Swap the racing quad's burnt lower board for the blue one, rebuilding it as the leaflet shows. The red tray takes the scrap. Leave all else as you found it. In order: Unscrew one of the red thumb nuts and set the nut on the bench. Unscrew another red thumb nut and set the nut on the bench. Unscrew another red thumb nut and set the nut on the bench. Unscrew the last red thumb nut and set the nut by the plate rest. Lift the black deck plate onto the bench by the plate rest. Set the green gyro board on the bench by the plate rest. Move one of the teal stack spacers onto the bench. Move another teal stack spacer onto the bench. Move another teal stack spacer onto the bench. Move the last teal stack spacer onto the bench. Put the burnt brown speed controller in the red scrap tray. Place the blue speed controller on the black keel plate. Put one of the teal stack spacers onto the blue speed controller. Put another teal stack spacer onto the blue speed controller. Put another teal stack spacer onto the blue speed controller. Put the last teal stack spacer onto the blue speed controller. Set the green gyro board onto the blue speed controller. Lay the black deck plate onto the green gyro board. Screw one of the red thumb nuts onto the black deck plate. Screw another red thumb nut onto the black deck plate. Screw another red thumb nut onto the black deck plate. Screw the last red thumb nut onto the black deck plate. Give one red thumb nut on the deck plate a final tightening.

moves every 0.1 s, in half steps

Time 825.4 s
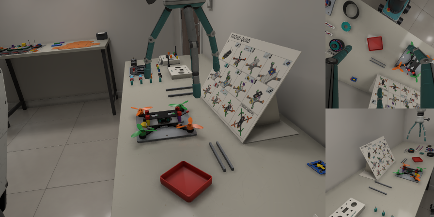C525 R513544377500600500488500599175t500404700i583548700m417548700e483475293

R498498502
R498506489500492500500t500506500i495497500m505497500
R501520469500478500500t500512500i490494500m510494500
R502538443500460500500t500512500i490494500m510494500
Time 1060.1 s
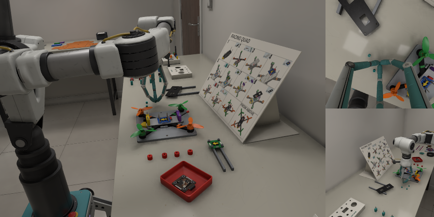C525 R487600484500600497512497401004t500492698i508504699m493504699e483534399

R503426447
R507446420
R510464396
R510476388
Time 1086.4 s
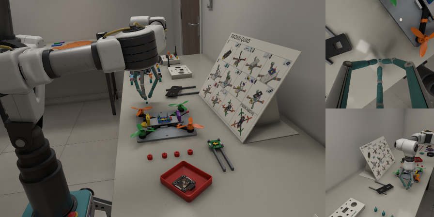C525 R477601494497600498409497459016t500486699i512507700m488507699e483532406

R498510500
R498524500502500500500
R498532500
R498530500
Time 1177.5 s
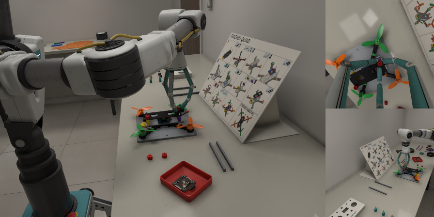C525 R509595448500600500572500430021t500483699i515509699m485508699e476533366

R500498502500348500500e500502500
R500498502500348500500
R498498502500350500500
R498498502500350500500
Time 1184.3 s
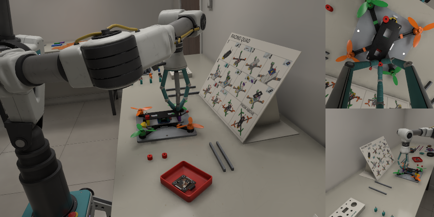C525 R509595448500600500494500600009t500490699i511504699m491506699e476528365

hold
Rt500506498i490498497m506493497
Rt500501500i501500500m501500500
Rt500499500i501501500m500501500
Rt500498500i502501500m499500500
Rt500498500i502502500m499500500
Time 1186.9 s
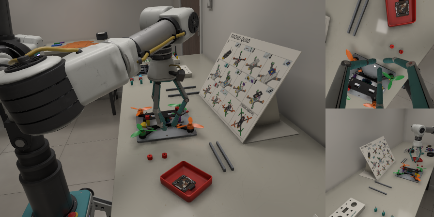C525 R499591406501600500402501482024t500482699i516509700m484509700e455532333

R472530396498366500500
R477544425498392502500
R487552458500424502500
R495540485500458502500
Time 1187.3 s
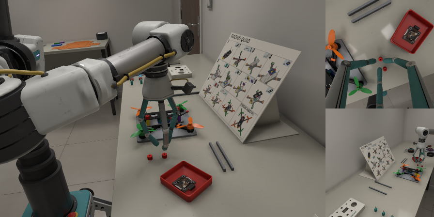C525 R495599394500600500429500430024t500482699i516509700m484509700e444536323

hold
hold
R498498502
hold
hold
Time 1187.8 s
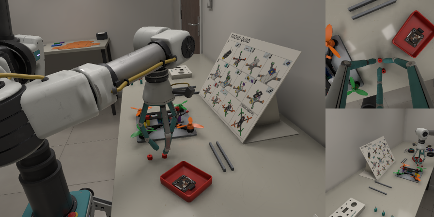C525 R495601393500600500432500426024t500482699i516509700m484509700e443537323

R500510502498500498500
R502522500
R502530500500498498500
R500528500
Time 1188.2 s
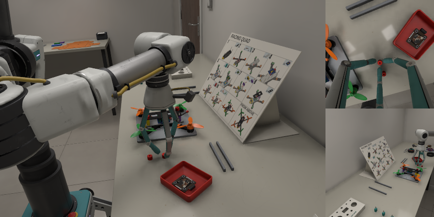C525 R496605393500600500433500426024t500482699i516509700m484509700e443538322

R500518500
hold
hold
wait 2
Rt500504500i495498500m505497500
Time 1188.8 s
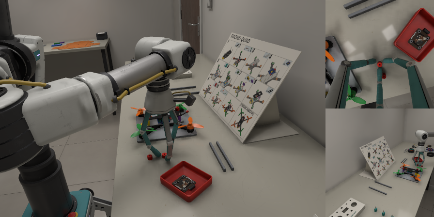C525 R496606393501600500433501426024t500482699i516509700m484509700e442539322

hold
Rt500504500i495498500m505497500
Rt500504500i496497500m505497500
Rt500504500i496497500m505497500
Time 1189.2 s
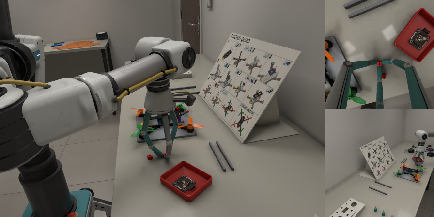C525 R496606393501600500433501426013t500486699i511507700m490506700e442539322

Rt500501500i498499499m502499499
Rt500505498i493496497m507496497
Rt500508497i489494495m511494495
hold
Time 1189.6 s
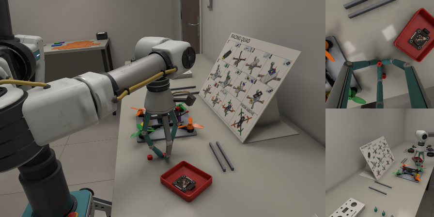C525 R496606393501600500433501426010t500488699i510506699m491506700e442539322

Rm509493496
hold
hold
R497478503498498500500
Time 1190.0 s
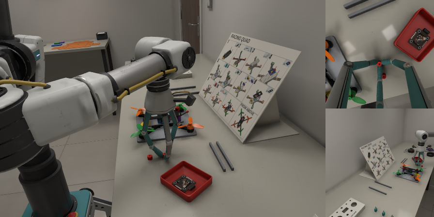C525 R496606393501600500433501426010t500488699i509506699m491505699e442539322

R497456503498490500500
R496434509498454500500
R492426517500416500500e508474508
R486434536500386500500
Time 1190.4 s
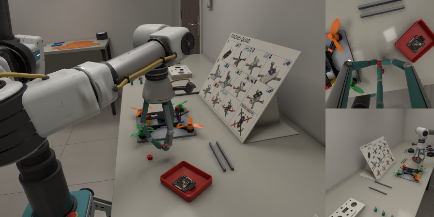C525 R496598394501600500451500413010t500488699i509506699m491505699e444536323

R482450555498374500500
R476468573498370502500
R475480578498370502500
R474486582500370502500e544496540
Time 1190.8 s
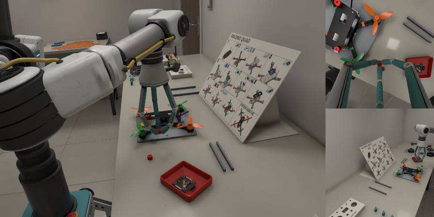C525 R493591404501600499523499403010t500488699i509506699m491505699e450534328

R474488582500370500500e542496540
R474490582500370500500e544494544
R474490580500370500500e543498546
R474490580500372500500e544498553
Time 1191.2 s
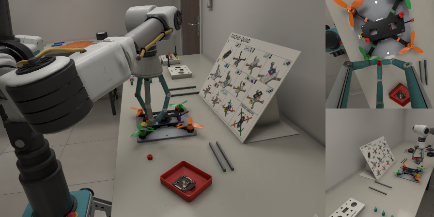C525 R489590418501600500584499446010t500488699i509506699m491505699e458532337

R474490582500372500500e543500555
R472490582500370500500i491494497m509493496e543500556
R474490582500370500500e542500560
R474494580498370500500
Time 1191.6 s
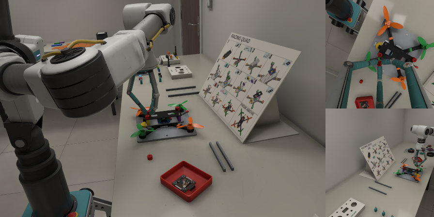C525 R484589432500600500598500520010t500487699i509506699m491505699e466532347

R475500578498376500500
R478514563500400500500
R484524546500430500500
R491522525500462500500
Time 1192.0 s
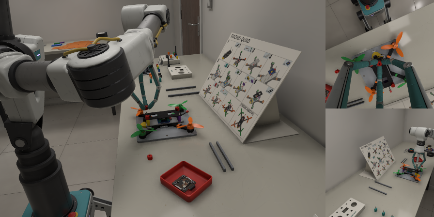C525 R481590443500600500568500573010t500487699i509506699m491505699e472534357

hold
hold
hold
hold
R500498502500496500500
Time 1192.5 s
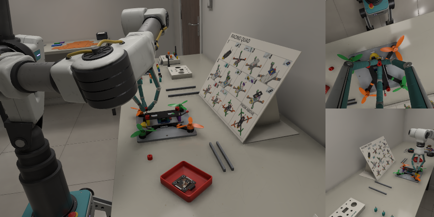C525 R481592444501600500562500578010t500487699i509506699m491505699e473534358

R499502504500488500500
R501504504500486500500
R499506504
R500508502
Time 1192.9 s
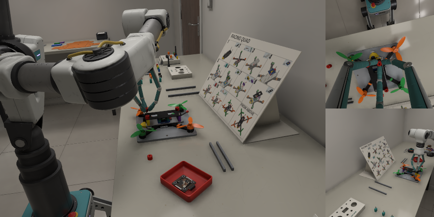C525 R481593445500600500557500582010t500487699i509506699m491505699e473535358

R498508502500498500500
R498508502
R498508502
R498506502t500508497i492493496m508492496
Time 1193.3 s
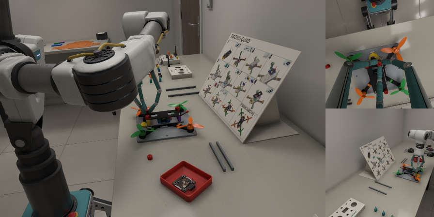C525 R481595445500600500557500582010t500488699i509506699m491505699e473536358

R498504502
hold
hold
R498500500500550500500m510492495
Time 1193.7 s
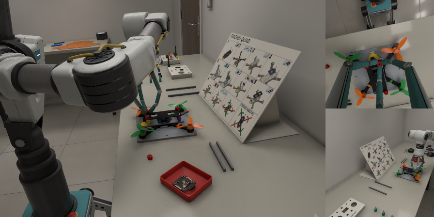C525 R481595445500600500557500582009t500488699i509505699m491505699e473536358

R498500500500600500500e496494491
R498500500500638500500
R498500500500648500500
R498500500502650500500i490494496m508491496
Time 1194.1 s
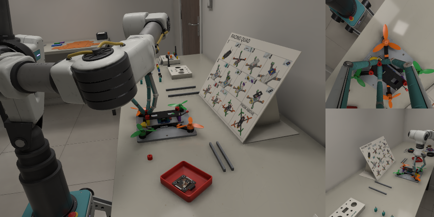C525 R481595444500600500598500519009t500488699i510505699m492505699e473535358

R496500499502650500500e494492490
R496500499502652500500
R496500501500652500500
R496500501500652500500
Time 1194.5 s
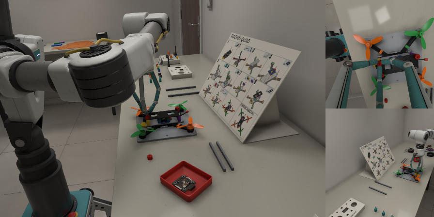C525 R481595444500600500577500436009t500487699i510505699m491505699e472534357

R496500501500650500500e497492493
R496500501502650500500
R496500501502652500500
R495500503500652500500
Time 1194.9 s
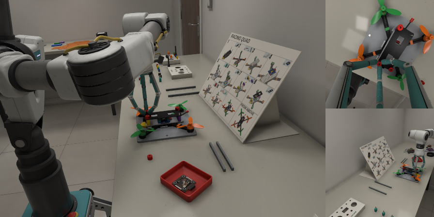C525 R481595444500600501499501400009t500487699i510505699m491504699e472532356

R495500503500652500500e497490497
R495500503500650500500
R497500503500652500500
R497500503500652500500e497490495
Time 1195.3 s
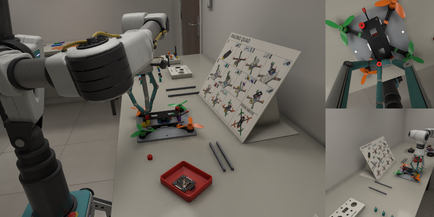C525 R480595444500600500421500438009t500487699i510505699m491504699e472530356

R497500503500652500500
R497498503500650500500
R499500504500650500500
R499500504502652500500e495488493
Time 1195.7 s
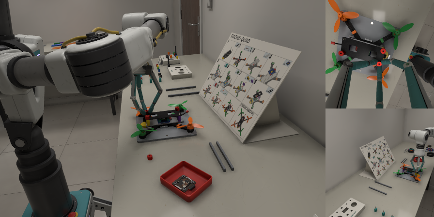C525 R480595445500600500402500522009t500487699i509505699m491504699e472528357

R500500502500652500500
R500498502500652500500
R500500502500642500500t500509497i491495497
R500500502500602500500
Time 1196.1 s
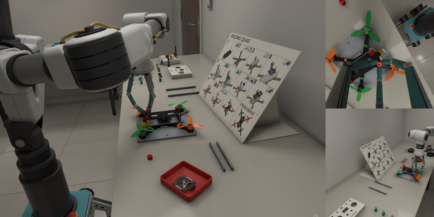C525 R481595445500600500453500588009t500487699i509505699m491504699e472526357

R498500502500554500500
hold
hold
hold
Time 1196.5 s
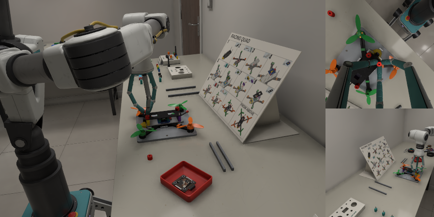C525 R481595445500600500467500594012t500487699i510506700m490505700e471526357

hold
Rt500504499i496497499m504496499
Rt500501500i500500501m500500501
Rt500499500i501500500m499500500
Rt500498500i501501500m499501500
Rt500498500i502501499m498501499
Rt500498500
Rt500499500
Ri502501500m498501500
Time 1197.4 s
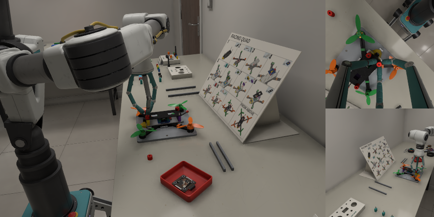C525 R481596445500600500466500594016t500484699i512507699m488506699e472526357

R498496502500474500500
R498496500500426500500i502501500m498502500e497504493
R498498500500384500500
R498498500500360500500t500499501i501501501
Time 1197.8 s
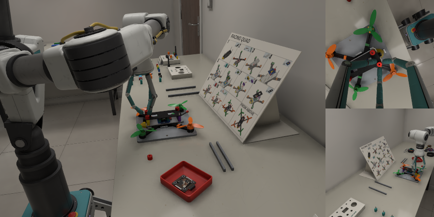C525 R481595445500600500430500571020t500484699i514508699m486508699e471526357

R498498502500352500500
R498498502500348500500e499514496
R498498502500348498500
R500498500498348498500
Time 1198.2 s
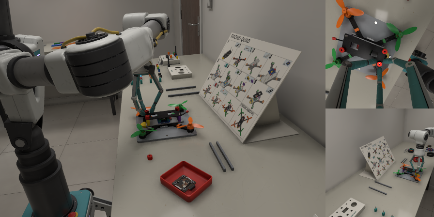C525 R481595445500600501400500490021t500483700i514509700m485508699e472528357

R500498500498350498500
R500498502498350500500
R497498503500350500500i501500500e499510496
R498498502500348500500
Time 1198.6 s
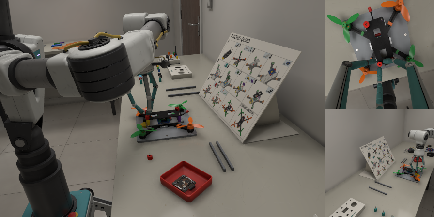C525 R481595445500600500445500417021t500483700i515509700m485508699e472531357

R498498502500348500500
R498498502498348500500
R498498502498348500500
R498496502500348498500e498508498
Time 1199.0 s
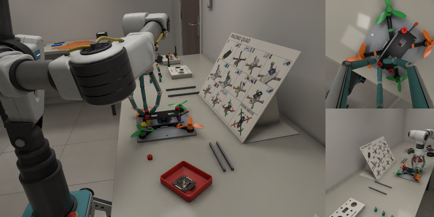C525 R481595444500600500530500405021t500483700i515509700m485508699e472533357

R498496502500350500500
R498496502500350500500
R498498502500350500500
R498498502500348500500e498508498
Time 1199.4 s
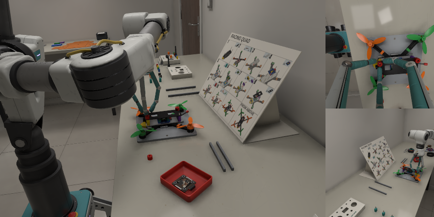C525 R481595444500600500593500463021t500483700i515509700m485508699e472534357

R498498502498348500500
R498498502498348500500
R497498503498348500500
R498498502500350500500
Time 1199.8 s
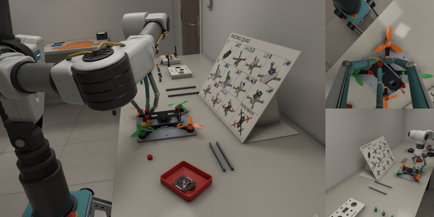C525 R481595444500600500587500550021t500483700i515509700m485508699e473535357

R498498502500376500500
R498498502500424500500
R500498502500466500500
hold
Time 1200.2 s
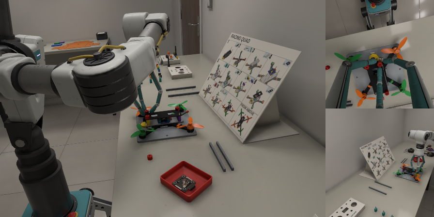C525 R481595444500600500557500582021t500483700i515509700m485508699e473537357

hold
hold
Rt500504500i497498500m501499501
Rt500506500i495497500m503498501
Rt500506500m504498501
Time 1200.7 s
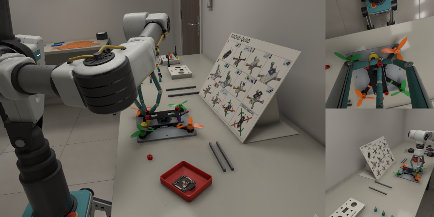C525 R481595444500600500557500582014t500488700i511507700m487507700e473537357

Rt500506500i495497500m505497500
Rt500501499i499499499m506497499
Rt500504498i496497498m505498498
Rt500508497i491494496m509495496
hold
R498496502500508498500i491495497
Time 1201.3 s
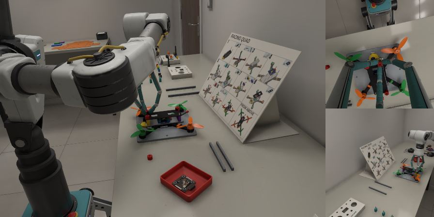C525 R481595444500600500557500582010t500489700i510506699m490506700e473537357

R498496502500550500500e497492495
R498496502500596500500
R498496502500632500500
R498498502500646500500
